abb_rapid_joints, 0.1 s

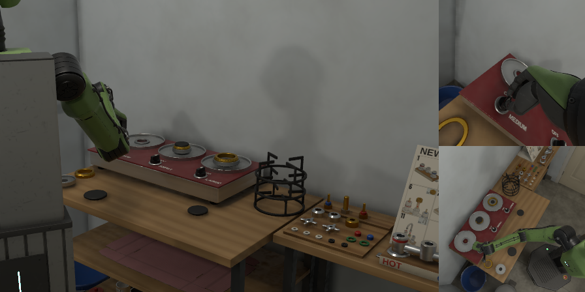R joints 28 28 89 -92 44, 575 -419 928, 0 0 -100, 61 -79 0, 11, tips 16 36 122, 23 60 124, 6 62 124, -10 40 63. Torso joints 726. Base. Camera -1465 71 1559, 87 -39 -30, -41 -91 2
MoveAbsJ [27.5,28.3,89.5,-91.8,44.5], vmax, fine, tool0;
g_MoveTo 10.6;
Set_thumb [15.8,35.6,121.9];
Set_index [23.0,60.2,124.2];
Set_middle [5.8,62.1,123.5];
Set_ring [-10.0,40.4,63.4];
Set_torso [725.8];
Set_base [0.0,0.0,0.0];

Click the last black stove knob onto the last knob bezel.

MoveAbsJ [27.6,28.3,89.4,-91.8,44.5], vmax, fine, tool0;
g_MoveTo 13.7;
Set_thumb [14.8,31.7,124.4];
Set_index [24.0,59.5,125.2];
Set_middle [6.3,60.9,125.1];
Set_ring [-10.0,40.5,65.9];
